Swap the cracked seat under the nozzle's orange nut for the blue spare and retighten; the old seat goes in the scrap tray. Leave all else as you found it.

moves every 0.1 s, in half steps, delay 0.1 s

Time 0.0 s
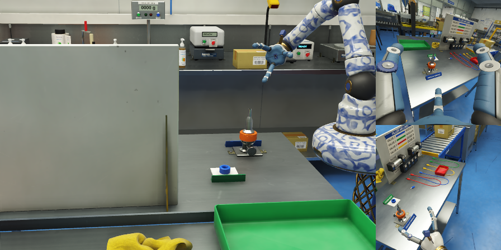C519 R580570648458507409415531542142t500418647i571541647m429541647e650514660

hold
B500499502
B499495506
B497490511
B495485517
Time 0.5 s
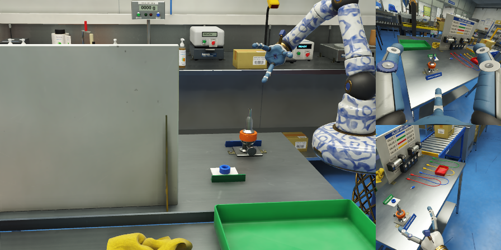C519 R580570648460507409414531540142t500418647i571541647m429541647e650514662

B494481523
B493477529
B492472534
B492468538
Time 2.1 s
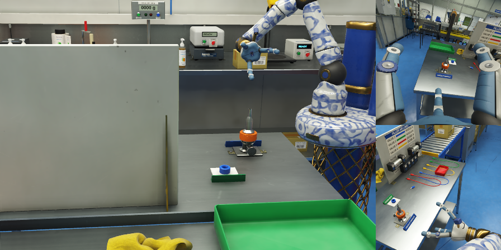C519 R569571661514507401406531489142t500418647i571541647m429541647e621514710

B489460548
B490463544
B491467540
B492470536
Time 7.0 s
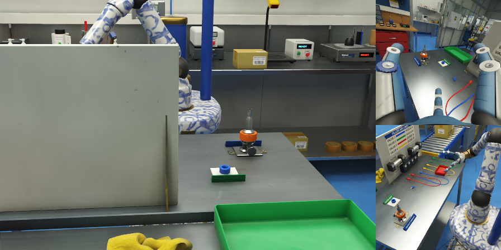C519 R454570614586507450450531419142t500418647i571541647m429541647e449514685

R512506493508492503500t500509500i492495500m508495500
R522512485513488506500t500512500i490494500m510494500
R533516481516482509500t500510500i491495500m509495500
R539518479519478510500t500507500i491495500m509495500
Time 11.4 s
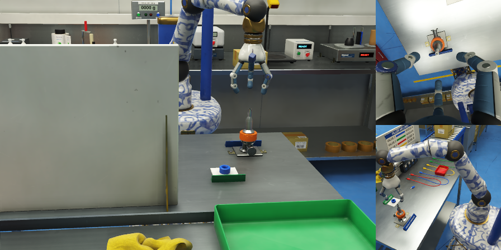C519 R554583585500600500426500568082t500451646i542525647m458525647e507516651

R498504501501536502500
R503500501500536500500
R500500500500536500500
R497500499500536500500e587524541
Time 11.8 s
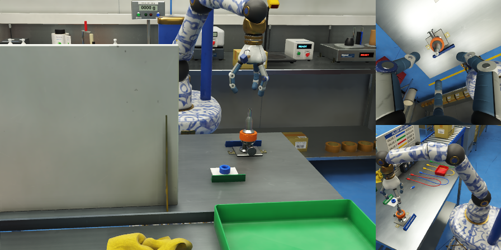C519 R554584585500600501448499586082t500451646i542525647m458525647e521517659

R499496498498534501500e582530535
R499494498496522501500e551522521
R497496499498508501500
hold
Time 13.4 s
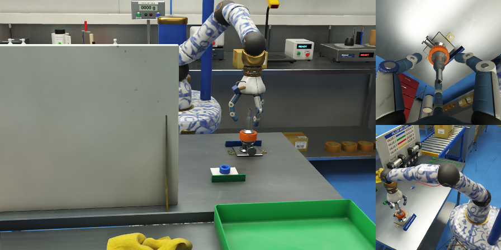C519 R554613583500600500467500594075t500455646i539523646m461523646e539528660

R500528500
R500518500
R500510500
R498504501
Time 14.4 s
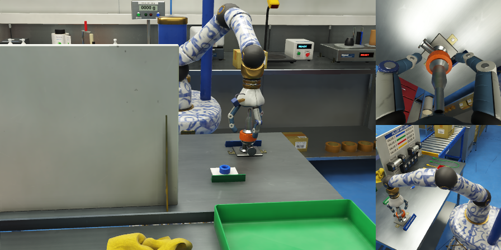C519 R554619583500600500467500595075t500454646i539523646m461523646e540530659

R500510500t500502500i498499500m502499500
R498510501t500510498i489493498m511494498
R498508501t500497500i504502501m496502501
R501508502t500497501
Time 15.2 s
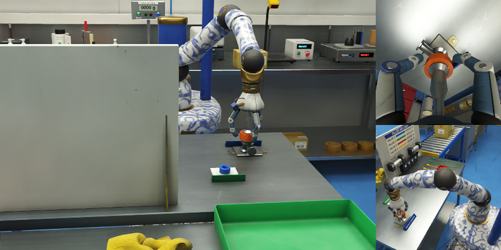C519 R554623583500600500467500595069t500457647i536521646m463521647e541531658

R500500500
hold
hold
hold
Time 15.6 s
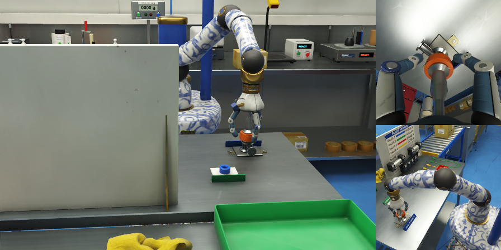C519 R554623583500600500467500595069t500457647i536521646m463521646e541531658

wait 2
R501498502t500501500i499500500m501499500
R503496501500498500500t500507500i494497500m506497500
R503496501t500511500i491495500m510494500
R500498500500498500500t500511498i487492497m513492497
Rt500502500i501500500m501499500
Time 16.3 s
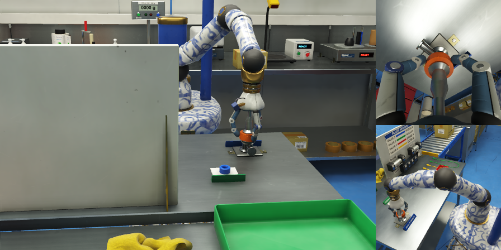C519 R554623584500600500466500594054t500466647i531518647m470517646e541531658

R500498500500498500500t500510497i488493496m511494496
R500498500500496500500t500525490i470483486m530484486
R500498500500494500500t500538480i455474469m544475470
R500498500500490500500t500539478i454473466m546474466
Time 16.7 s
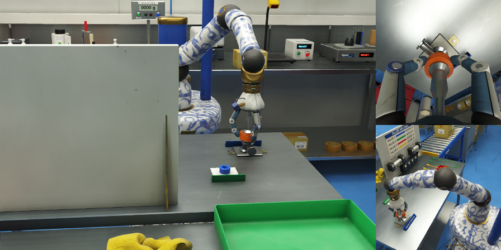C519 R554623584500600500464500593050t500468646i530517646m471516646e541531658

R500498500500482500500t500537480i455474468m544476468
R500498500500466500500t500536481i457475470m543476470
R498498501500448500500t500535482i458475471m542477471
R498498501500426500500t500534483i458475472m542477472
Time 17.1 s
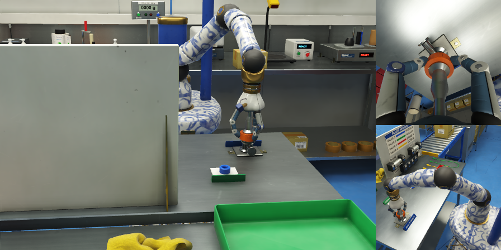C519 R554623584500600500441500581050t500469646i529517646m471516646e539530657

R498498501500406500500
R498496501499398498500m542478473
R498498501499396498500t500533483i459476472
R497498499500396500500
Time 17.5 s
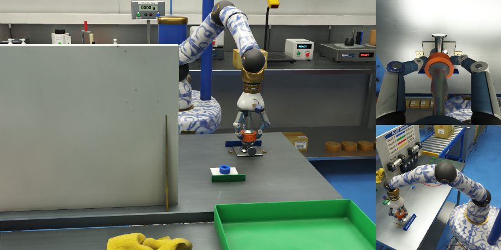C519 R554623584500600500402500520050t500468646i529517646m471516646e534526655

R499498498500396500500
R499498498499394498500
R499498498499394498500
R499498496500396500500
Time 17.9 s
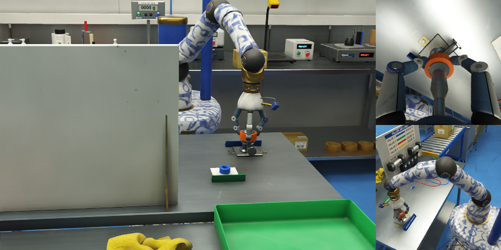C519 R554622584500600500417500444050t500468646i529517646m471516646e528524652

R499498496500396500500
R499498496500394500500
R499498496499394498500
R500498496499396498500
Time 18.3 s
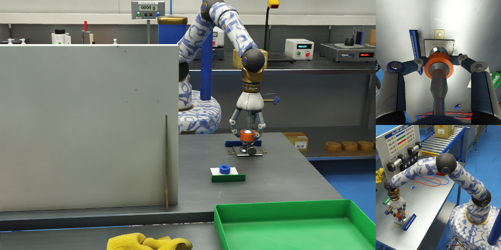C519 R554622584500600500482500402050t500468646i529517646m471516646e523523650

R501498497500396500500e486498491
R501498497500394500500t500534483i459476472m543479472
R501498497500394500500
R501498497500396500500
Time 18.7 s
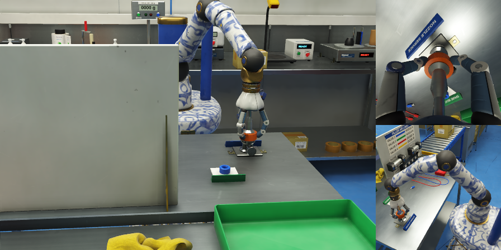C519 R554622584500600500558500418050t500468646i530517646m471516646e519522648

R501498497500396500500
R502498499500394500500
R502498499500396500500
R502498499501396502500
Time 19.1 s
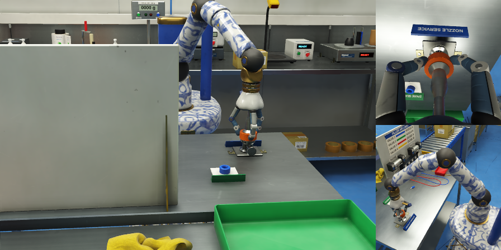C519 R554622584500600499599500483050t500468646i530517646m472516646e514522645

R502498499501394502500
R502498499502396499500
R500498500502396499500
R501498502500396500500
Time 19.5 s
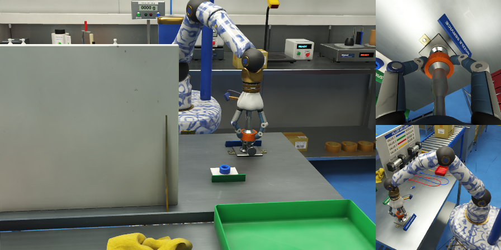C519 R554622583500600500581500559050t500468646i530517646m472517646e510523642

R501498502500394500500
R501498502500394500500
R498498501500396500500
R498498501500396500500e486504491
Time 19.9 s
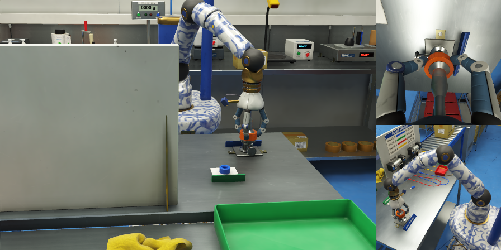C519 R555622583500600500515500599050t500468646i530517646m472517646e505524638

R498498501500396500500
R498498501500396500500t500533484i458477473m542479473
R498498501500404500500
R496500501498438501500
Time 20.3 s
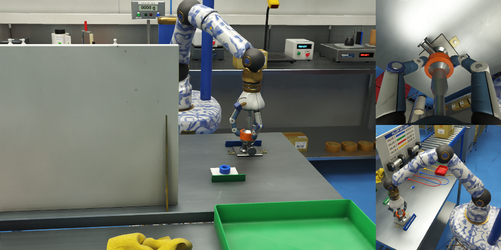C519 R555622584500600500441500581050t500468646i530517646m471517646e501526636

hold
hold
hold
R498500501500500500500
hold
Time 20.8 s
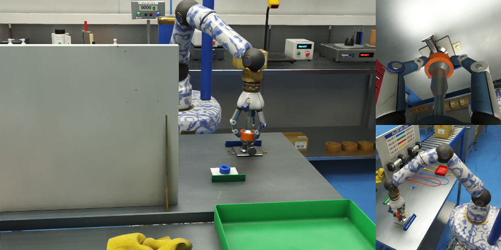C519 R555622584500600500433500575050t500468646i530517646m471516646e501526636

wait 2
Rt500521492i472485487m528487487
R497500499500504500500t500504499i495497499m505497499e494504496
R497500499500508500500t500499500i501500500m499500500e491504493
R497500499500518500500t500499500i501500500m499500500e494502496
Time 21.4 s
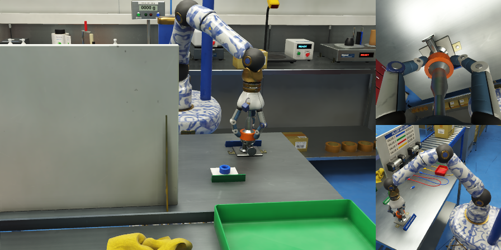C519 R555622584500600500434500575052t500467646i530518646m470517646e500526635

R498500501500552500500t500499500i501501500m500501500
R498500501500590500500t500498500i501501500m499501500
R500500500500608500500t500495500i504503500m496502500
R500500500500610500500t500494500i503502500m495502500
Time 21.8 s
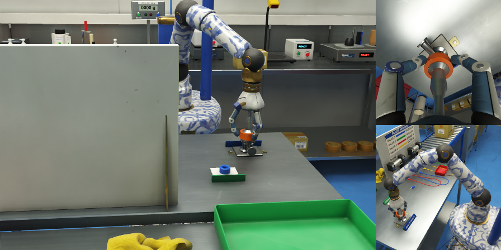C519 R554622584500600500477500597057t500464646i532518646m468519646e502525637

R500500500500610500500t500496500m497501500
R500498500500608500500
R500498500500608500500
R500500500500608500500
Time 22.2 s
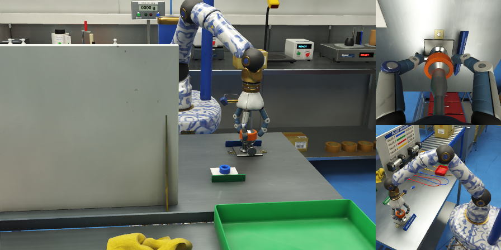C519 R554622584500600500556500583065t500459646i535520646m465520646e507523640

R500500500500610500500
R500500500500610500500
R500500500500610500500
R500500500500608500500
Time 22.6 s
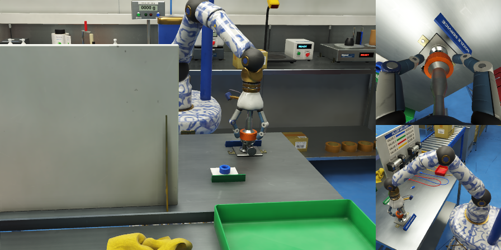C519 R554622583500600500599500514065t500459646i535520646m465520646e512523643

R500500500500608500500
R500500500500608500500
R500500500500610500500
R498498501500610500500
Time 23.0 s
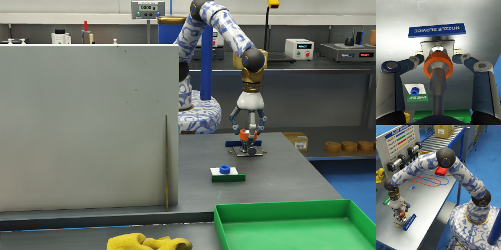C519 R554622583500600500578500437065t500459646i535520646m465520646e516522646

R498500501500608500500
R500500500500608500500
R500500500500608500500
R500500500500610500500
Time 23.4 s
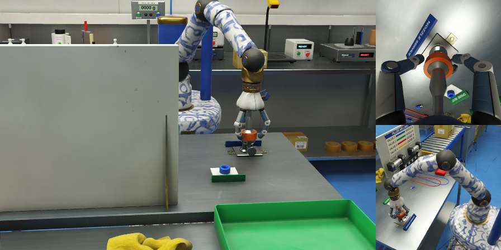C519 R554622583500600500507500400065t500459646i535520646m465520646e521523648

R500500500500610500500e527504515
R500500500500608500500
R500498500500608500500
R500498500500610500500
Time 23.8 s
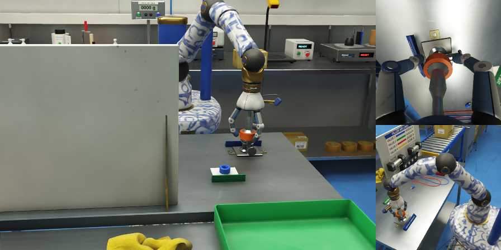C519 R554622584500600501431500428065t500459646i535520646m465520646e526524651

R500500500498610501500
R500500500498608501500
R501500502500608500500
R501500502500608500500
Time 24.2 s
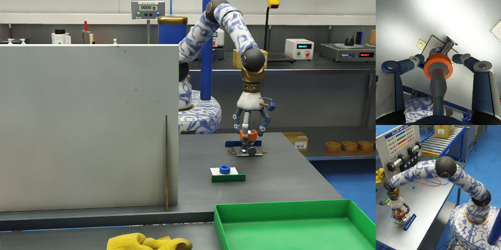C519 R554622583500600500400500502065t500459646i535520646m465520646e531525654

R500500500500610500500e532514517
R500500500500610500500
R500500500500608500500
R500500500500600500500
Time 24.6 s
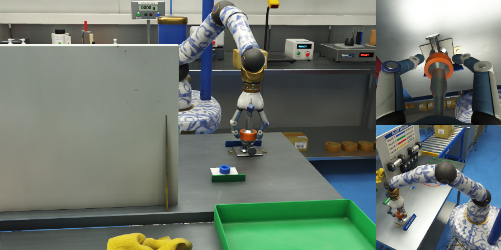C519 R554622584500600500435500576065t500459646i535520646m465520646e537528657

R500500500500562500500
hold
hold
hold
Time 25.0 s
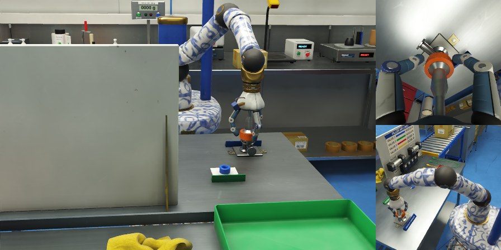C519 R554622583500600500467500594065t500459646i535520646m465520646e539529658

Rt500504500i496498500m504498500
hold
R500500500500498500500t500504500i496498500
R500500500500496500500t500504500i496498500m504498500
R500500500500492500500i496497499m504498499
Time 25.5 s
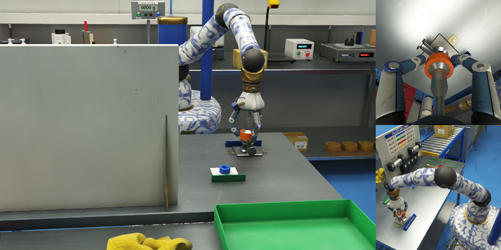C519 R554622583500600500466500594057t500464646i532519646m468518646e539529658

R500500500500482500500t500515496i480488493m520489493
R500500500500446500500t500528488i464479480m536480480
R500498500500410500500t500533483i458475472m542476472
R500498500500394500500t500529486i462478477m538479477e480488493
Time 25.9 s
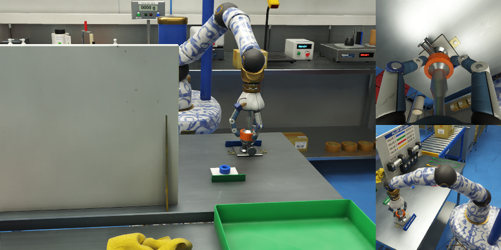C519 R554622584500600500440500580051t500467646i529517646m471517646e536528656

R500498500500392500500t500526489i467480481m534481481
R500498500500390500500t500523490i470481483m532482483
R498498501499392498500t500521491i471482485m530483485
R498498501499392498500t500520492i473482486m529484486
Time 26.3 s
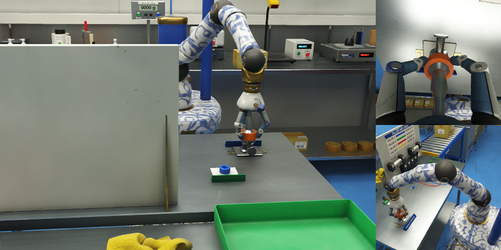C519 R554622584500600500401500510051t500468645i528518646m470517646e531525654

R499498498500392500500i473483486
R499498498500390500500t500522492i472483486
R500498500500392500500t500523491i472483485m530484485
R500498500500392500500
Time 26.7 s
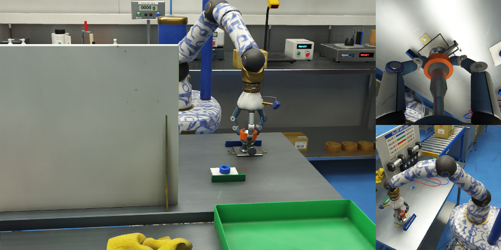C519 R554622584500600500425500434051t500467645i528517646m470516646e526524651

R499498498500392500500
R499498498500390500500
R499498498502392499500
R499498498502392499500
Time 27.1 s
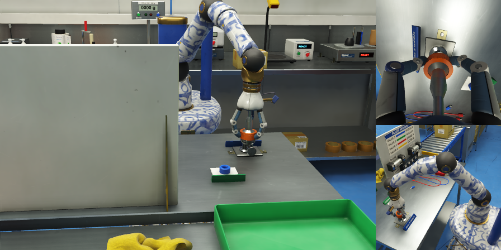C519 R554622584500600500497500400051t500467645i528517646m470516646e521523649

R499498498500390500500
R500498500500392500500
R499498498500390500500
R499498498500392500500
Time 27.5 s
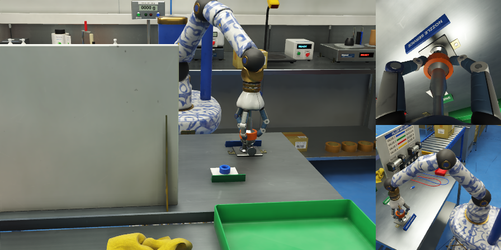C519 R554622584500600500571500430051t500467645i529517646m470516646e516522646

R499498498500392500500
R500498500502392499500e485502489
R500498500502390499500
R500498500500390500500
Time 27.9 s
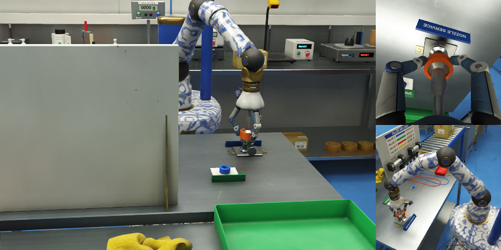C519 R554622584500600500600500505051t500467645i529517646m471516646e512522643

R500498500500392500500
R500498500500392500500
R500498500500390500500
R500498500500390500500
